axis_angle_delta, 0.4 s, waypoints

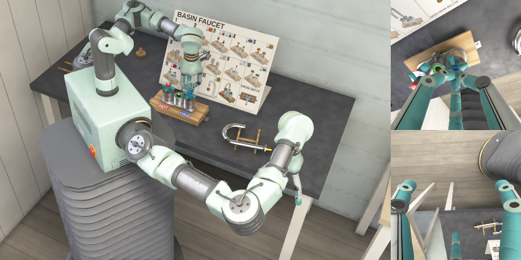R 376 -455 1107, 0 0 -100, 0 100 0, 142, tips 0 -82 147, 71 41 147, -71 41 147. L 445 189 988, 0 0 -100, 62 -78 0, 0, tips 0 6 147, 7 -4 147, -7 -5 147. Base. Camera -341 -1050 2205, 39 59 -71, 85 -52 3

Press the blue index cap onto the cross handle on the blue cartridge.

right position: -0.1 0.0 0.0; rotation: -0.76 -0.65 0.03 0.1; thumb: 0.0 0.0 0.0
left position: -0.1 0.0 -1.9; rotation: -0.03 -1.00 0.09 0.3; gripper: 0.3; thumb: 0.0 -1.6 -1.0; index: -1.9 1.2 -1.3; middle: 1.9 1.2 -1.3
base: 0.0 0.0 0.0
